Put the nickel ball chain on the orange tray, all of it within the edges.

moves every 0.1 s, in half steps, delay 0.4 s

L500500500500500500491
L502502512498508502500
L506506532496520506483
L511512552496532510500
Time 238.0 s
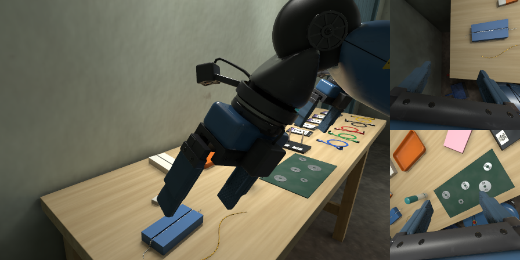C519 R588550424466593515588526540094e677513378 L506544321456590508575531558094e608514307

L513518566494540512482
L513520572490544514500
L513524572490546516492
L513528572490546518500
L513530570488544520491
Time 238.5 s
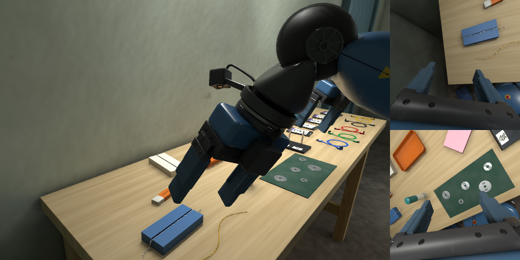C519 R588550424466593515588526540094e677513378 L508546329454587514583537543070e611514306

L513536568488542520500
L513538566488542520491
L513542560486542520500
L511548556484542520500
L511550548484538518500
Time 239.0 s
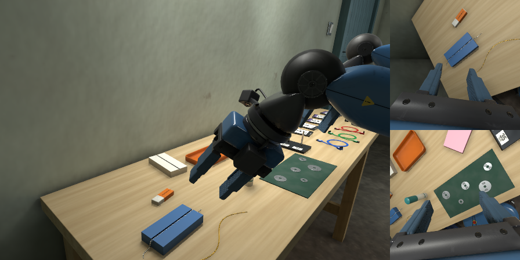C519 R588550424466593515588526540094e677513378 L511554349448581526584554501051e615514303

L509546538484534514500
L504538528488526510500
L504530518492518506500
L504518508494510504500
L500504502498504502500
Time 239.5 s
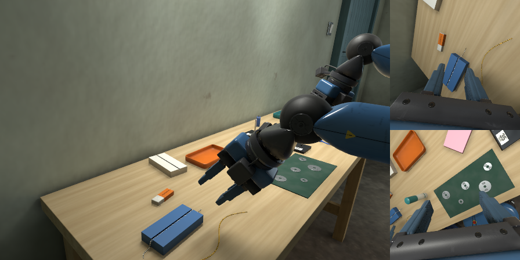C519 R588550424466593515588526540094e677513378 L515567364445576535566565462042e614514301

L500500500
hold
L500500500500500500490
L496502502494500492500
L492508508486500478500
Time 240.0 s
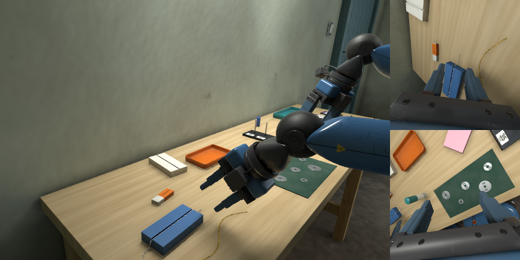C519 R588550424466593515588526540094e677513378 L515572368446576537558565451042e612514302

L486514514477500466500
L482518516471500460500
L482518518469500456500
L484520516469500454500
L486520512471500456500
L490520508475500462500
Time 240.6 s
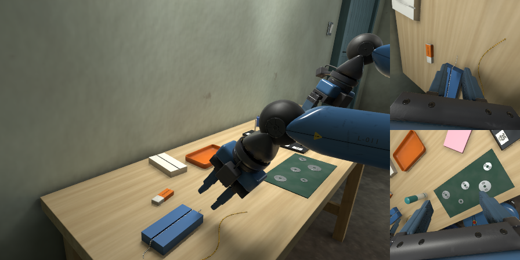C519 R588550424466593515588526540094e677513378 L514574370458586529566551445032e603514308

L496524504486500476500
L500532502
L502532500498500498500
L502522500
L500512500
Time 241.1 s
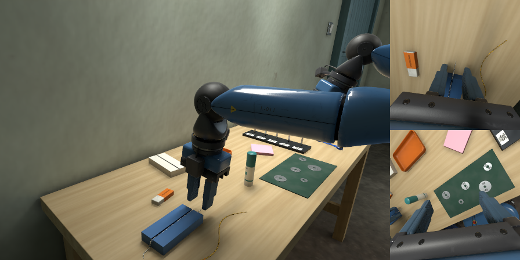C519 R588550424466593515588526540094e677513378 L509580374496600503578505437032e576508327

hold
hold
L500508500500500500468
hold
hold
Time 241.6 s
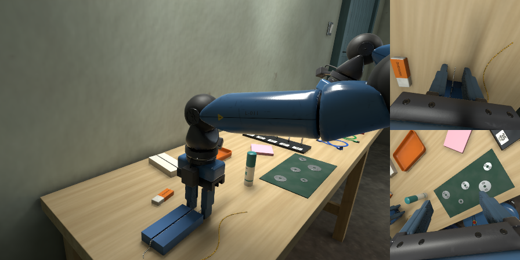C519 R588550424466593515588526540094e677513378 L509586374500600500578500437031e572505330

hold
L502508498
hold
hold
hold
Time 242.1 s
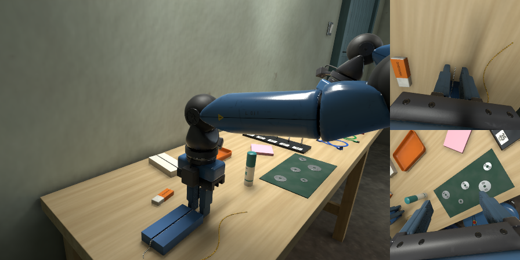C519 R588550424466593515588526540094e677513378 L509586374500600500578500437016e572505330

L502502498
L502492498
L500472500506496496500
L498450502512490492500
L498434502518480488500
L498422506524470486500
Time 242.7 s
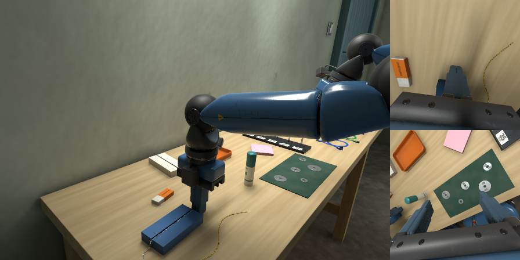C519 R588550424466593515588526540094e677513378 L509586374500600500578500437000e572505330

L498412514528466486500
L500406524528468486500
L505406536528470486500
L507410548530472488500
L509418562530476492500
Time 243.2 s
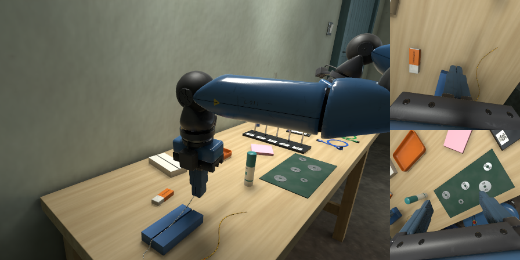C519 R588550424466593515588526540094e677513378 L509572375507599514586501449000e573507326

L513426572530478492500
L517436582532480494500
L517448588532480496500
L517460592532480496500
L517468596530480498500
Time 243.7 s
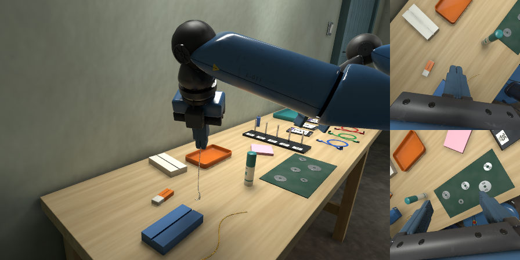C519 R588550424466593515588526540094e677513378 L510549384511591541596501473000e574508323

L520480602518480500500
L520490604508480500500
L520496606502480500500
L520500604500478500500
L517498594500474502500
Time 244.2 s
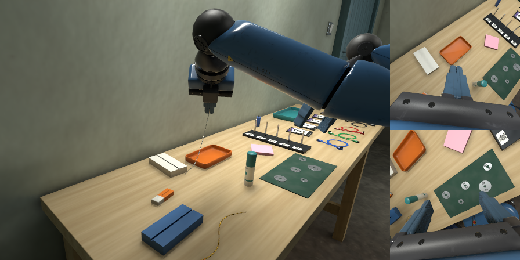C519 R588550424466593515588526540094e677513378 L515533411503573568600500495000e577508326

L515498580500472502500
L511500564500472500500
L509500548500474500500
L506498532500484502500
L504498520
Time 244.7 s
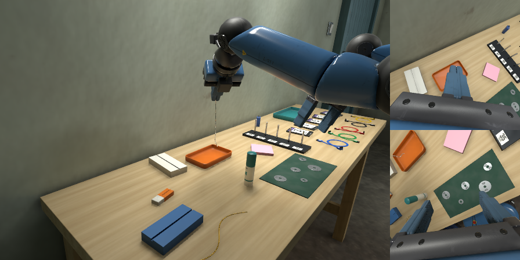C519 R588550424466593515588526540094e677513378 L521532439489571569599500516000e578505338

hold
L500500502
hold
hold
hold
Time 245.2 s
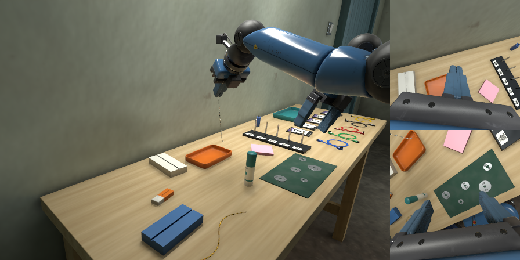C519 R588550424466593515588526540094e677513378 L523532451476571566594500534000e580502346

hold
hold
hold
L500506498
L500514498
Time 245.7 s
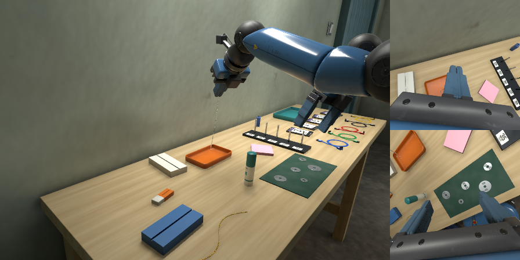C519 R588550424466593515588526540094e677513378 L523532452476571566594500533000e580502346

L498528498498500498500
L498542498
L496556496498500500500
L494570492498500500500
L492578486498500498500
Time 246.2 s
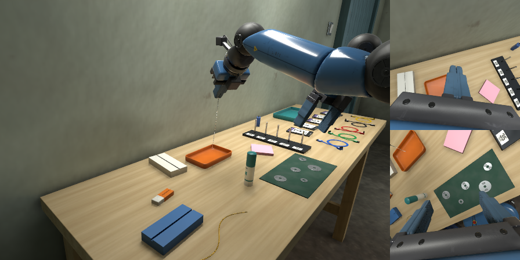C519 R588550424466593515588526540094e677513378 L523534452476571566594500533000e580502346

L490584482
L488586480498500500500
L488586478
L488580480498500500500
L490572480
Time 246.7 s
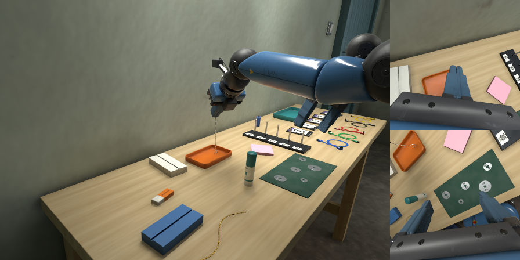C519 R588550424466593515588526540094e677513378 L521551450477573565594500533000e579502345

L490558484498500498500
L494546486
L496528492498500500500
L498518494
L498508498498500500500
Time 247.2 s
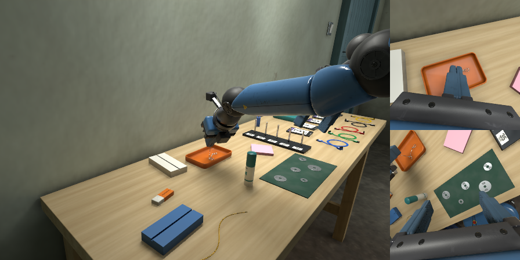C519 R588550424466593515588526540094e677513378 L518574445477574564594500533000e575499348

hold
hold
L502500498
hold
hold
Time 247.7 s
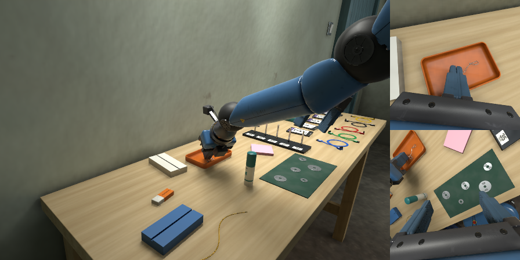C519 R588550424466593515588526540094e677513378 L517582442478575562594500533000e570495352

L500498500500500500518
hold
hold
hold
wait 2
L500496500500500500512
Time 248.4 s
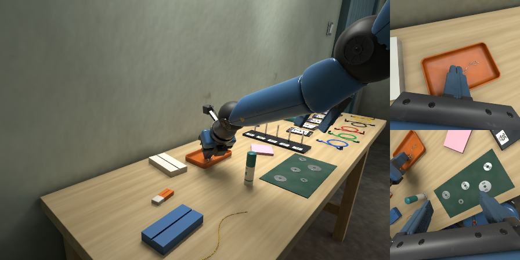C519 R588550424466593515588526540094e677513378 L517582442478575562594500533000e570495352

L502474498
L504448494500500500525
L508432482
L510422472
L511428466
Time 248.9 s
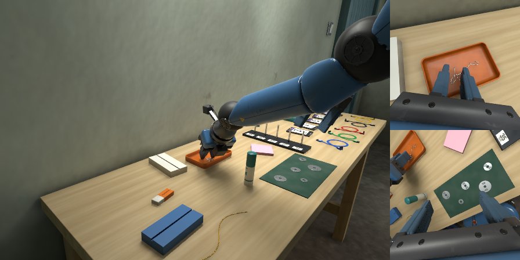C519 R588550424466593515588526540094e677513378 L517582442478575562594500533030e571495352

L512442468
L508464478
hold
hold
L500500502
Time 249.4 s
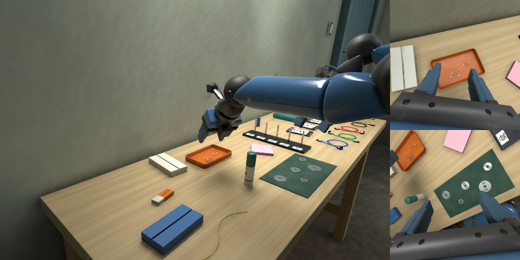C519 R588550424466593515588526540094e677513378 L519564437478575562594500533055e580505338

hold
hold
hold
hold
hold
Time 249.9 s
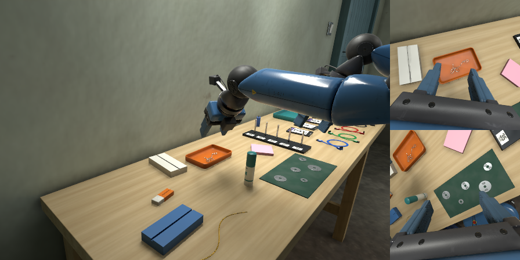C519 R588550424466593515588526540094e677513378 L520559434478575562594500533055e582507335

hold
hold
hold
hold
hold
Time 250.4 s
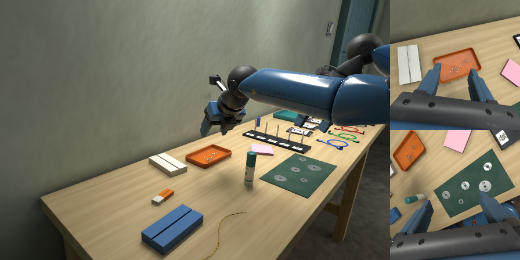C519 R588550424466593515588526540094e677513378 L520559434478575562594500533055e582507335

hold
hold
hold
hold
hold
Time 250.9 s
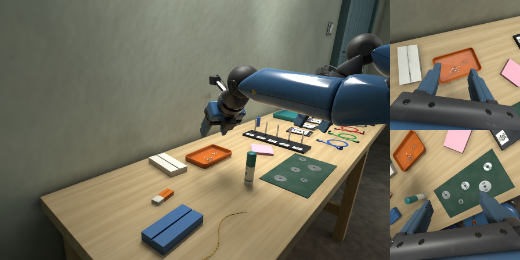C519 R588550424466593515588526540094e677513378 L520559434478575562594500533055e582507335

done
